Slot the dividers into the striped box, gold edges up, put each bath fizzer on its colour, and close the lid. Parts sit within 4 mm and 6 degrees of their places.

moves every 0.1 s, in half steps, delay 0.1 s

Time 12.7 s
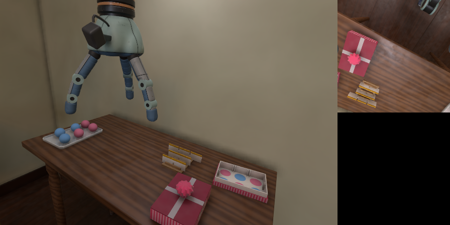C519 R474529328499600499417500556142t500418647i571541647m429541647e417437269

hold
B504501500
B513502500
B526504500
B540507500
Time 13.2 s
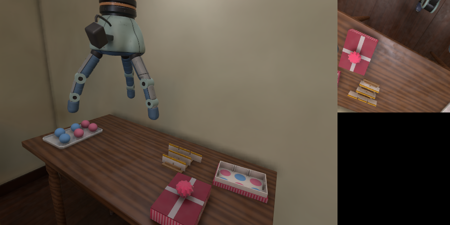C519 R475529330499600500417500556142t500418647i571541647m429541647e418437271

B550509500
B557510500
B559510500
B560510499
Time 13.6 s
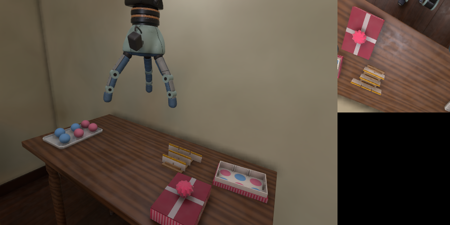C519 R485529352499600499417500556142t500418647i571541647m429541647e427437290

B559510499
B554509500
B545508500
B534506500
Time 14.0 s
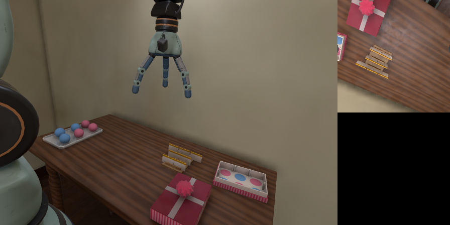C519 R496529376499600499417500556142t500418647i571541647m429541647e437437314

B522504500
B509501500
hold
hold
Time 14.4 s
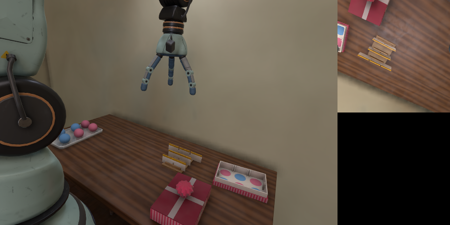C519 R499529383499600499417500556142t500418647i571541647m429541647e442437324

hold
hold
hold
hold
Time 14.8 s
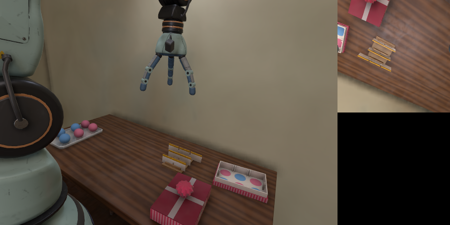C519 R499529382499600499417500556142t500418647i571541647m429541647e442437324

hold
R505516509500512500500t500511500i491495500m509495500
R514532518500524500500t500512500i490494500m510494500
R520544524500532500500t500511500i490495500m510495500
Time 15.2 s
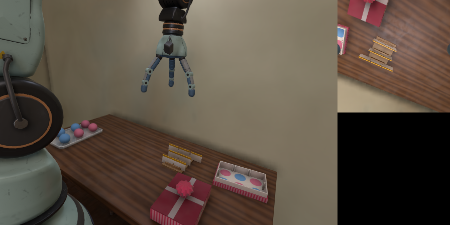C519 R500531383499600499421500561136t500424647i566538647m434538647e443437325

R521548526500536500500t500507499i491495499m509495499
R521548526500538500500t500506500i491495500m509495500
R520548529502538499500t500505500i491494500m509494500
R520550529502538499500t500506500i490494500m510494500
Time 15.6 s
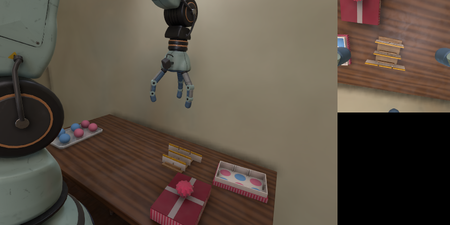C519 R504542389499600499440500580111t500434647i554532647m446532647e450439333

R522550528500538500500t500507500i490494500m510494500
R521548526500538500500t500508500i490494500m510494500
R521548526502538499500t500508500i490494500m510494500
R521548526501538497500t500508500i490494500m510494500
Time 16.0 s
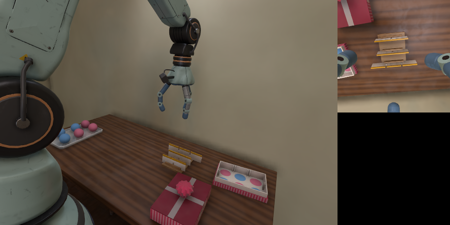C519 R509553395499600499466500594088t500443647i543525647m457525647e458443341

R522550528499538498500t500508500i490494500m510494500
R522550528500538500500t500508500i489494500m511494500
R522548528502538499500t500511500i489494500m511494500
R521548526502538499500t500512500i489494500m511494500
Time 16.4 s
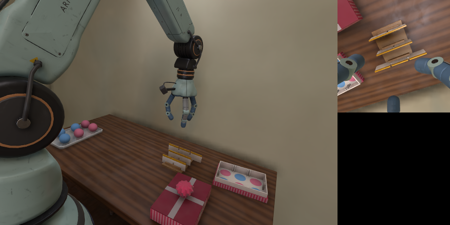C519 R514565402499600499498501600060t500454647i530517647m470517647e467450351

R521548526502538499500t500512500i489494500m511494500
R519548527502536499500t500512500i493496500m507496500
R519550527502536499500t500513500i495497500m505497500
R518550525500536500500t500513500i496498500m504498500
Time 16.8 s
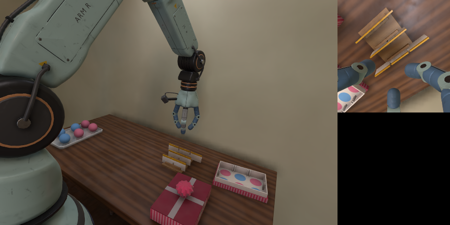C519 R518575407499600500523501597037t500467647i521512647m479512647e472455357

R518552523500538500500t500503499i495497498m505497498
R514554518502536499500t500510495i484491492m516491492
R509556512502532499500t500504499i495497498m505497498
R505550507500520500500t500512497i489494495m511494495
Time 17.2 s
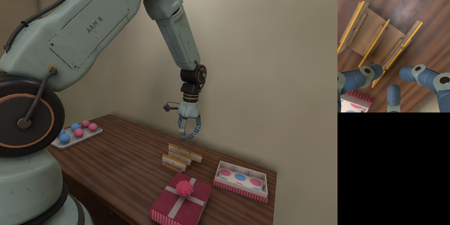C519 R521586412499600500549501587015t500478644i511507643m489507643e478463364

R501542502t500515494i487492491m513492491
R500524500t500497501i505503502m495503502
Rt500493504i511507506m489507506
Ri511508506m489508506
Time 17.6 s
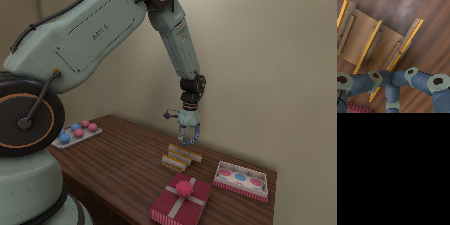C519 R522594412499600499554501584005t500486643i508504642m492504642e481468368

hold
R500502500
R500516500
R499530498499500498500
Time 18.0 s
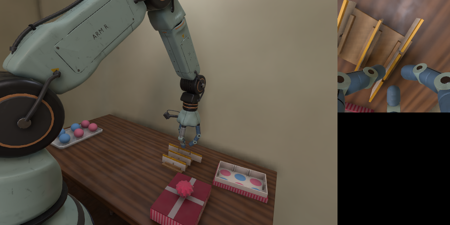C519 R522595412499600500554501584024t500480647i517510646m483510646e482469368

R497534499
R497530499
R499518498
hold
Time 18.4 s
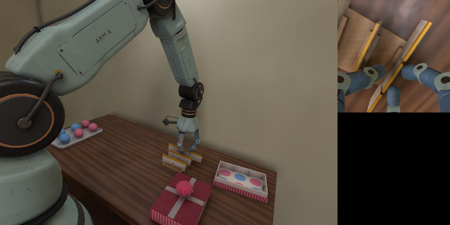C519 R521601412500600499554501584024t500480647i517510646m483510646e483471370

hold
hold
Rt500506500i496498500m504498500
hold
Ri496498500m504498500
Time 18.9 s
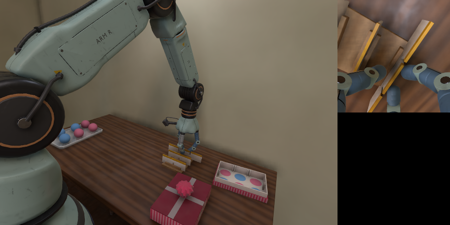C519 R521601412500600499554501584020t500482647i516509647m484509647e483472370

Rt500506500i496497500m504497500
Rt500505500i496497500m504497500
Rt500505500i496497500m504497500
Rt500506500i495497500m505498500
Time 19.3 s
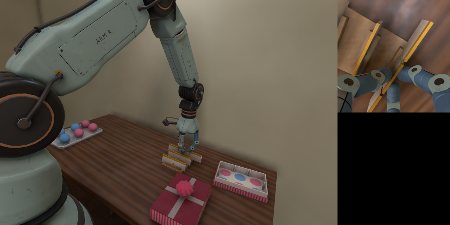C519 R521601412500600499554501584009t500489647i511506647m488506647e483472370

Rt500501500i495497500m501500500
Rt500500499i494497499
Rt500502499m502498499
Rt500510496i492495495m509494495
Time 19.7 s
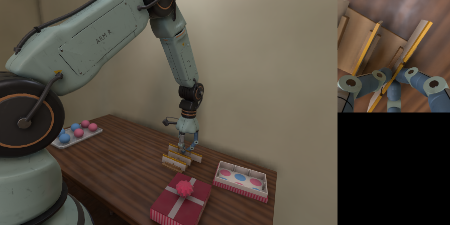C519 R521601412500600499554501584005t500489647i508505648m490506647e483472370

Rt500516492i487491490m516490490
Rt500519490i483488487m519488487
Rm517488488
R500490500i485487488
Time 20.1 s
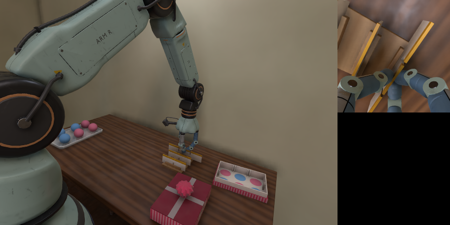C519 R521601412500600499554501584000t500492647i506505646m494505646e483472370

R500476500t500516491m515488489
R501456497
R506436493500498500500
R529438480500496500500
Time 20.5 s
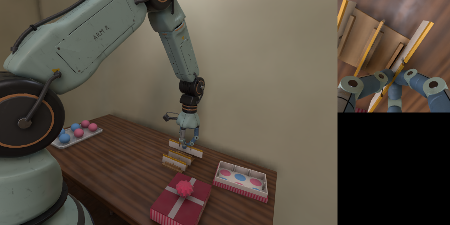C519 R522594411500600499554500584000t500492647i506505646m494505646e481469368

R559458458500494500500
R580480441500494500500
R587494436500494500500i486486488m515487489
R587500436500494500500
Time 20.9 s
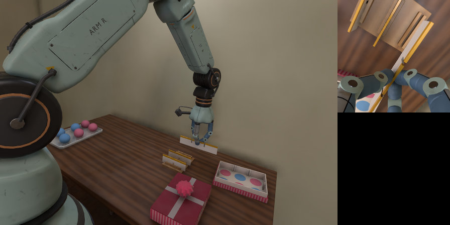C519 R535586402500600500550500586000t500492647i506505646m494505646e483464361

R587500436500494500500
R585500437498494501500
R587500438497494499500
R582506440499494498500t500517490i486485488m514487489
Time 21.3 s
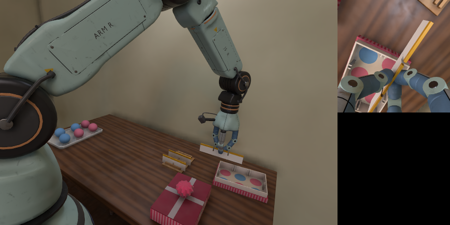C519 R554586388499600500546501589000t500492647i506505646m494505646e493468355

R575514445499494498500
R557522459499494498500
R530530478
R512526491
